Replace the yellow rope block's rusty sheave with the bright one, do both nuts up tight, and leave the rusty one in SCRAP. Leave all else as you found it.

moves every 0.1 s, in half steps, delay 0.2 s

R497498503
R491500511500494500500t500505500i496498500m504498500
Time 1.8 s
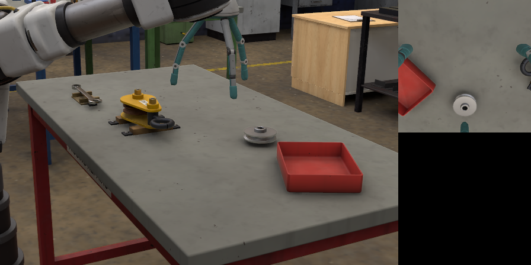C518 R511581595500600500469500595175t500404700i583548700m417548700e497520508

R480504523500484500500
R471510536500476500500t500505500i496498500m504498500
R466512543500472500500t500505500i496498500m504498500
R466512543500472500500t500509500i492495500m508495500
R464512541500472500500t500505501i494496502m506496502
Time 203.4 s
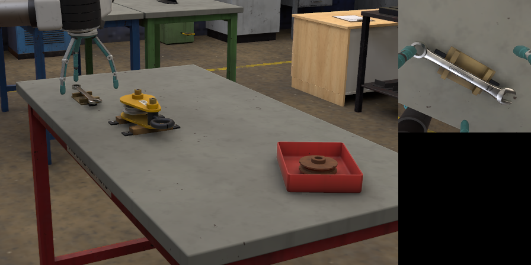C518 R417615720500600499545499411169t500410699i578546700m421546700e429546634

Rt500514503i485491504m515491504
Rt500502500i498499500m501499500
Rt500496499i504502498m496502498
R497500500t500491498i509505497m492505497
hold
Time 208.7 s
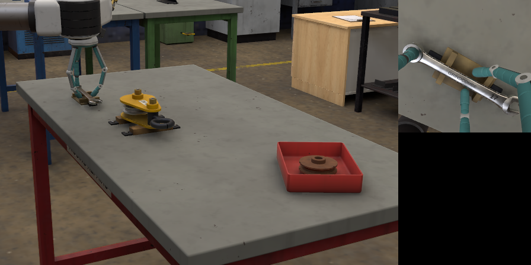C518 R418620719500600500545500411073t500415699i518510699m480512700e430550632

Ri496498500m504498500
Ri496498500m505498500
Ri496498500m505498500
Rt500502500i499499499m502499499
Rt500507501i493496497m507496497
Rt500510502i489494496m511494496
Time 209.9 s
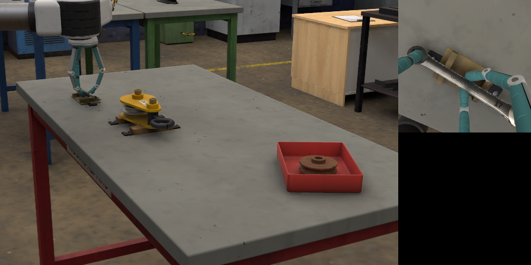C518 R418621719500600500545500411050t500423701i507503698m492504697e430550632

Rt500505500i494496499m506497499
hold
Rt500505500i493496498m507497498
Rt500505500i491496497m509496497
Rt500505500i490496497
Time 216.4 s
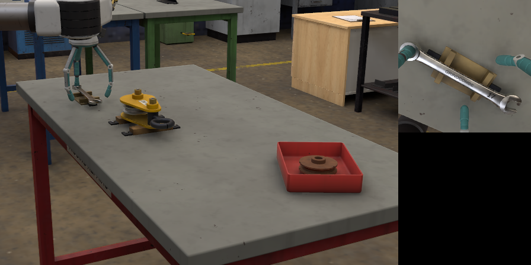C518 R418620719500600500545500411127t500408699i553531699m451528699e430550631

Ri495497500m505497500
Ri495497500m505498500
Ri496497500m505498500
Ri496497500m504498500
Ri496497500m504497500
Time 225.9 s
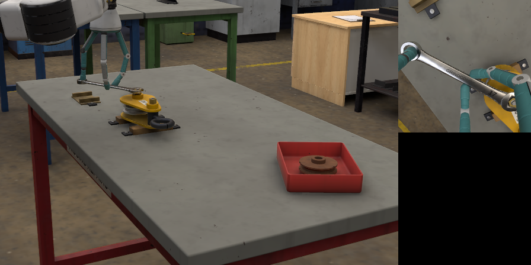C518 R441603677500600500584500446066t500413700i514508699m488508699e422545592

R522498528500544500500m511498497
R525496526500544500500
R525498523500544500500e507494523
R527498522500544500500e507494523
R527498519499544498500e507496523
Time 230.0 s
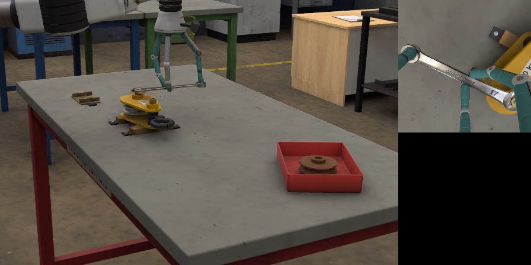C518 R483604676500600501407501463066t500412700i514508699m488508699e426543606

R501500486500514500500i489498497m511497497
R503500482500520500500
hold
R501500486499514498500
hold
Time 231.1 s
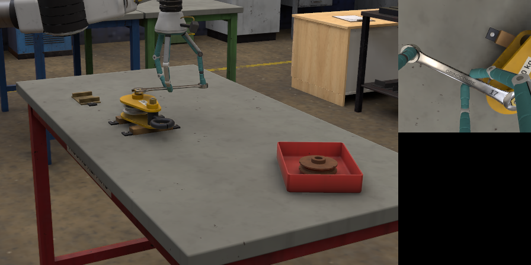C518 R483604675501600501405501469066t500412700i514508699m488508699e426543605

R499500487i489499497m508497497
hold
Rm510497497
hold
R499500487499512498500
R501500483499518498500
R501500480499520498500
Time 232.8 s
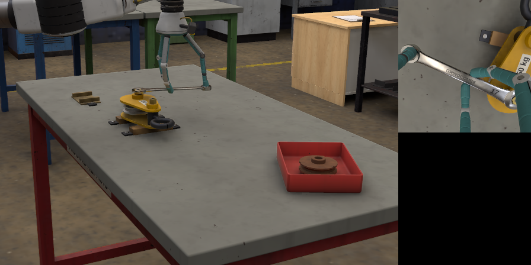C518 R484603672501600501401501485066t500412700i516508699m489508699e425544603

R499500487498504501500
R498500494498492501500
R496500501497482500500
R494498508499478498500i492496497m510496496
R494498508499482498500i495497498m512497496
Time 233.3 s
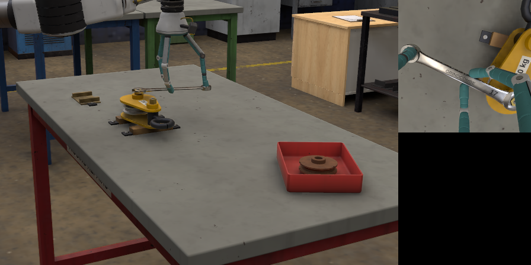C518 R484604672501600501402501481065t500412700i514506699m487506699e426544603

hold
R494496505
Rt499505501m513498496
Rt499505501i495498498m514498495
hold
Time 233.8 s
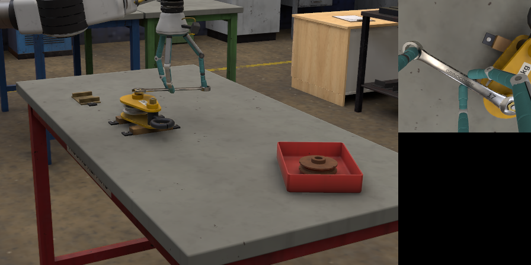C518 R484604672501600500404501470064t500414701i512506698m485506700e426544604

R494496502
R494496502t499505501i493498498m512498496
R495496504t499505501
R500496506t498505501i493499498m512498496
R504496507t498505501m513498496
R509496511t498504501
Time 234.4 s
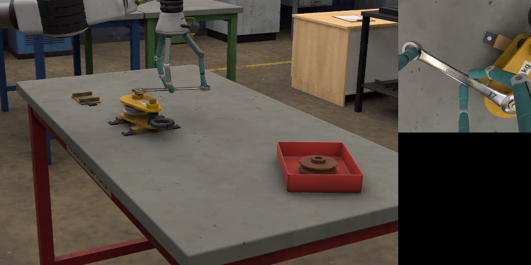C518 R484604673501600500404501471064t500414700i513506699m486506699e426543605

R516496515t498503501i492497497m512497496
R521496519t498503501i491497497
R526488520500498500500t498503501
R524474519500496500500t498503501
R511462509500490500500t498503501m513496496
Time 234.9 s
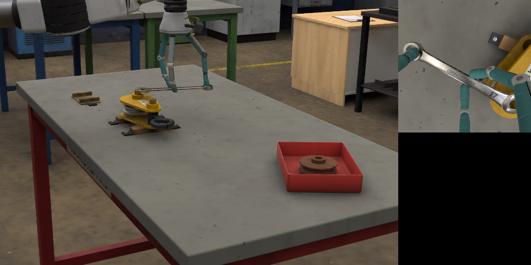C518 R487604675501600500405501470064t500415701i513507699m487508699e427543609

R488460495500478500500t498502500i491498497m513496495
R471470482500474503500t498502500
R466486476500474503500t498502501m512496496
R471498482500480503500t498502501
Rt498503501i489498497
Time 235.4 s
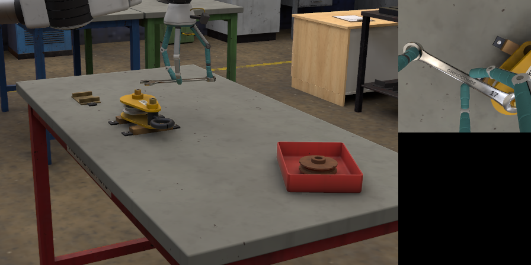C518 R488598676500600500408500461064t500415701i515507699m489507699e427541611

Rt498502500
R496498501498500501500t498502500
Rt498502500
Rt499502500i489499497
R498496501500498500500t499502501
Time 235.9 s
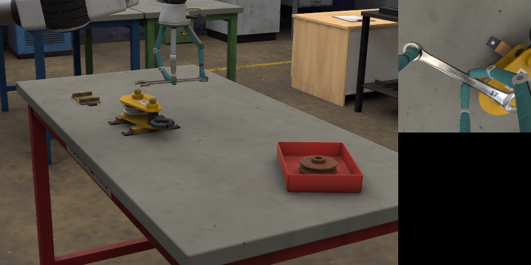C518 R485598673499600500412499453064t500414701i515507699m488507699e427541608

R506496495499482498500t499502501
R516498491499466498500t499502501
R522500486497454497500t499502500
R522502486497452497500t499502500
R519506486497458497500t499502500m511497496
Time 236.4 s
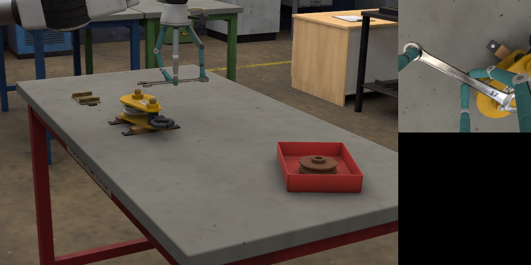C518 R486599672499600499416499446064t500414701i515507699m488508699e427541609

R512512487499466496500t499502500
R505516490500478497500t499502501e499504493
R498516491t499502501
R492508494t499502501
R489504491t499502500
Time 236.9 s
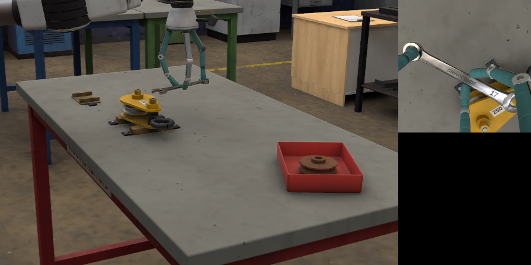C518 R491601669501600498435499424064t500414700i514507699m488508699e427541608

R489498491t499501500
R492496491t499501500
R498496491t499502501
R504496489498502501500t499502501
R517496480498516501500t499502501m511497497
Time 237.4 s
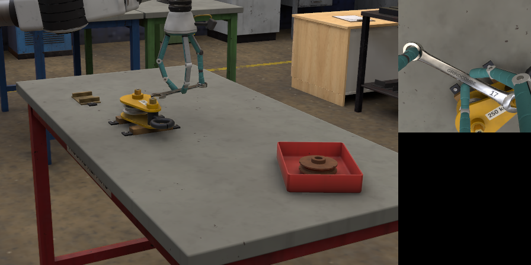C518 R490603667501600499436500423064t500414700i514507699m488508699e426542605

R526496469498530501500t499502500m511498497
R528496465499540498500t499502501m512499497
R524496463499540498500t499502501i492499498m513499496
R514496467499536498500t498503501i493499498
R506496471500530500500t498503500
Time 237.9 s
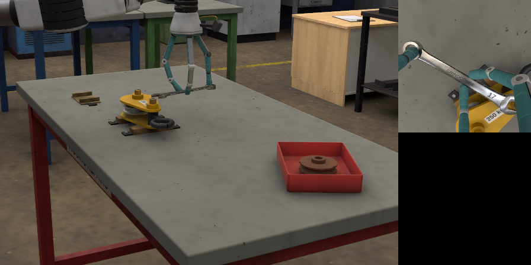C518 R494603663500600498426499433064t500414700i512507698m486507700e426541606

R494496481500520500500t498503500
R488496489t498503501
R486496496t498503501
Rt498502501m514499496
Rt498502501
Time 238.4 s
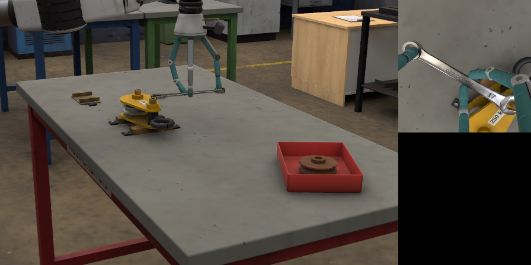C518 R496603658500600498414499450065t500414700i512507699m486507700e425542604

Rt498502501
Rt498502500
Rt498502500
Rt498501500
Rt498501500
Rt498501500
Rt498501501
Rt498501501
Rt498502501
Rt498502500
Rt498502500
Rt498501500
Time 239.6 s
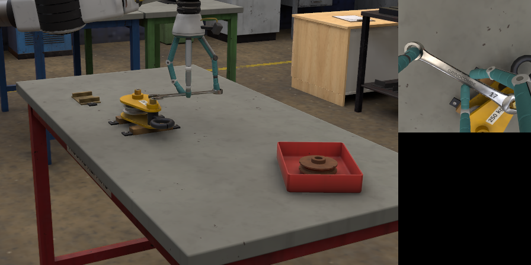C518 R495603657500600498414499449065t500415701i513508699m487509700e425542603

Rt498501500
R492496499t498501500
R485500495t498501500
R488500486500510500500t498501500
R497500479500524500500t498501500i491497497
R508498472500538500500t498501500i490497497m513496495
R511498467500544500500t498502500i490498497
R510496465500544500500t498502501m512497496
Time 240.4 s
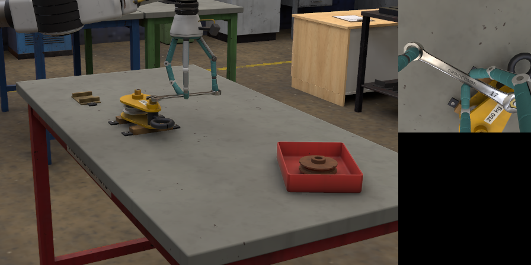C518 R494603655500600498411499454065t500415701i514508699m488509699e425542600

R507496465500544500500t499502501m511498497
R504496465499544498500t499502501
R503496463499544498500t498502500m512498496
R500496463500544500500t498502500m512497496
R497496463500544500500t499502500m511498496
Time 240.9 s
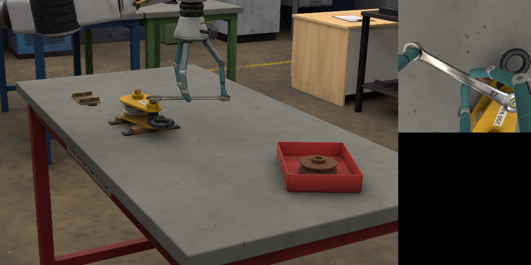C518 R496603648500600498401499485065t500414701i514507699m488508699e424542598

R493498464500544500500t499502500
R490496464498544501500t499502501
R488496465498544501500t499502501
R488496465500546500500t498502501
R485496465499546498500t498503501
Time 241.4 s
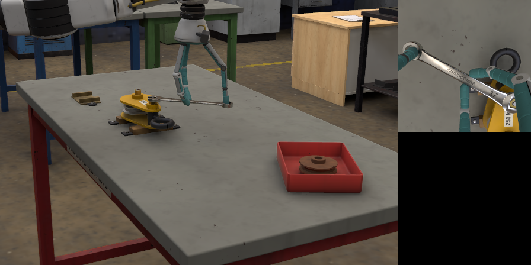C518 R496603640499600498402499518065t500413700i514507699m488507699e422543593

R481496466499546498500t498502500m512498496
R480496467500544500500t498502500
R478496469500544500500t498502501m512499497
R475496469500544500500t499502501
R472496471498546501500t498502501m511499497
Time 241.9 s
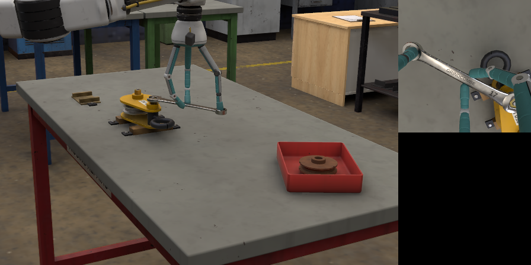C518 R495603633499600498412500547064t500414700i514507699m488507699e419543587

R471496472498546501500t498503500m512498496
R468496475498546501500t498503501
R465496475500546500500t498503501
R463496476500546500500t498503501
R463496479500546500500t498504501i492500498
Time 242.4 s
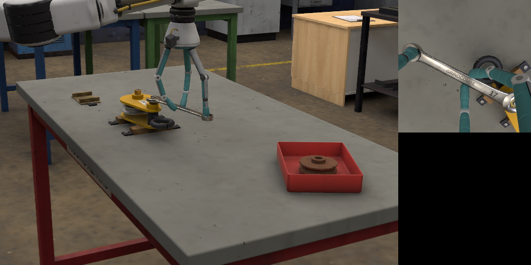C518 R490603626498600498434500575065t500413700i513507699m487507699e415544580

R461496483498546501500t498504501e481502472
R460496484498546501500t498503501m512498496e482502473
R458496486498546501500t498504501e478500472
R457496490498546501500t498504501
R455496491500546500500t498504501
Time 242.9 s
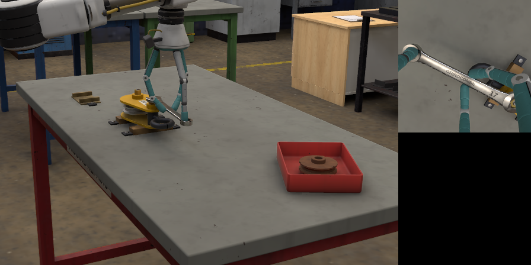C518 R483604621498600499462500592065t500413701i513507699m487508699e411545573

R455498494498546501500t498503501
R455498497500548503500t498503501
R455498500500548503500t498503500
R454496502500548503500t498504500
R463496503498538501500t498504501
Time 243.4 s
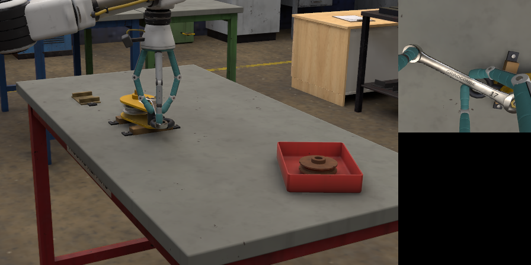C518 R476604619498600499493501600065t500413701i513507699m487508699e406545567

R474496504t498503501
Rt498503501
Rt498503501
Rt498503501
Rt498503501
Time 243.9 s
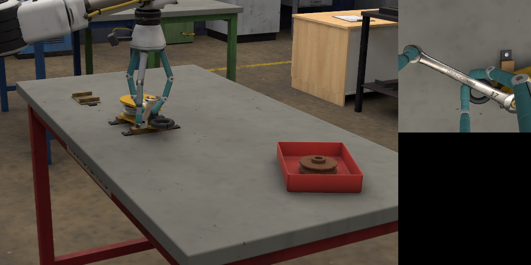C518 R471604619498600499515501599065t500414701i513507699m487508699e403545564

R488498505501506502500t498503501
R484498506501512502500t498503500
R478498506500518500500t498503500
R481498506498516501500t498503501
Rt498503501m512496496
Rt498503501
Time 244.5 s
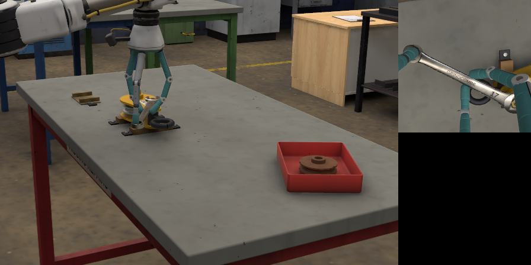C518 R470604619498600500519500598065t500414700i513507699m487509699e403546563

Rt498503501
R487496506t498503501
Rt498503501
R484496506500512503500t498503501m511496497
R477498507500518503500t498503501
R477498507500520500500t498503501
R482498507500514500500t498503500
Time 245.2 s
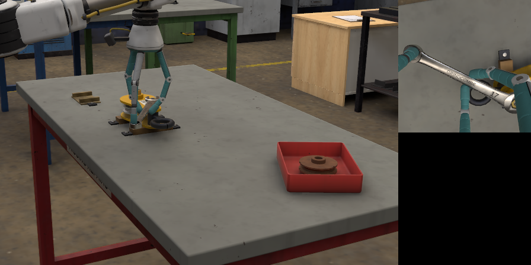C518 R469604619498600500522501598065t500414701i513507699m487508699e403546563

Rt498503500
Rt498503500m512496496
Rt498503501
Rt498503501
R488498505500506503500t498503501
R482498507500514503500t498503501
R480498507498518501500t498503501
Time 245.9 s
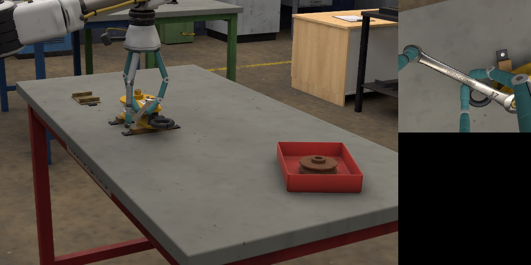C518 R468604619498600500527500596065t500413701i513507699m487508699e402546562

R481498509498516501500t498503501
Rt498503500
Rt498503500
Rt498503500
Rt498503501
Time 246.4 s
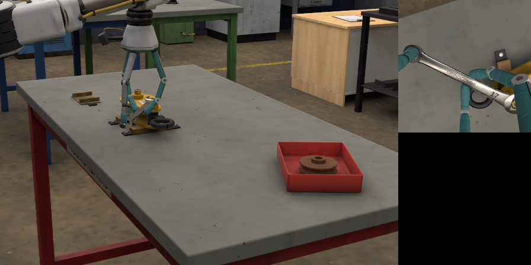C518 R466604619498600500533501594065t500414700i513507699m487508699e401546562

Rt498503501
R485498507500510503500t498503501
R481498509500518503500t498503501
R478498508498518501500t498503501
R481498509t498503501
Rt500505501i490495497m509493497
hold
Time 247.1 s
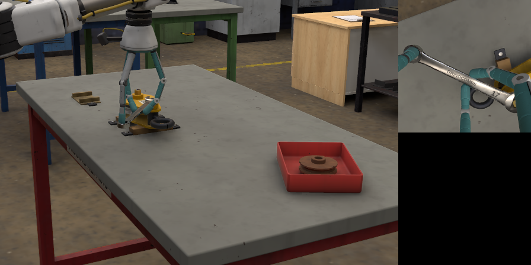C518 R466604619498600500537500593065t500414701i514507699m488508699e401546561

hold
R488498508501502504500
R494498505501492504500
R501500504500484503500
R507500502500480500500i494497497m512496496
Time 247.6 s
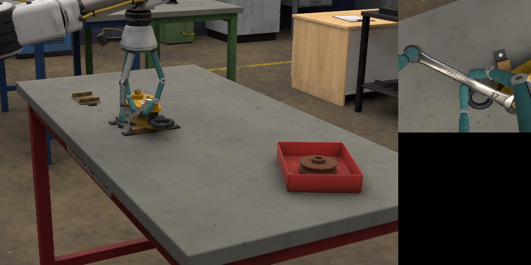C518 R466604619498600500534501594064t500414701i512506699m486506699e401546561

R507500502500484500500
Ri494498498m513497496
Rm513498496
hold
R498496501m513498496
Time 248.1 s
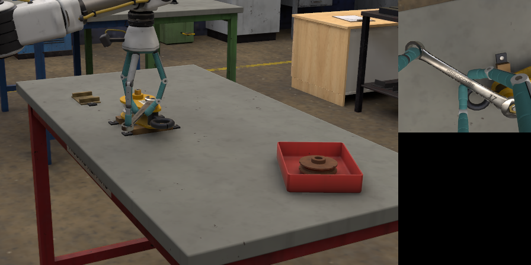C518 R467605619497600500524501597063t500415701i512505698m485505699e402547562

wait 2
R498496501
Ri492497497
R497496497
R498494491
R498492486t499503501i492498497
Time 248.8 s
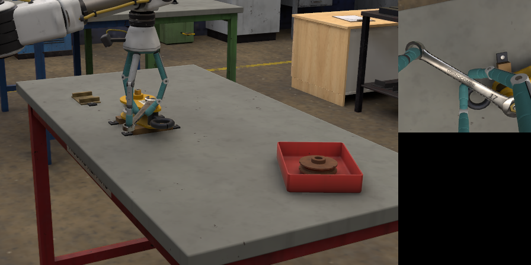C518 R467605619497600500524501597063t500415701i513506699m486506699e402547562

R499492477t499503501
R498490470t499503501
R497482469500496500500t499503501i491497497
R495468476500492500500m513497496
R487460498500478500500t499502500m512497496
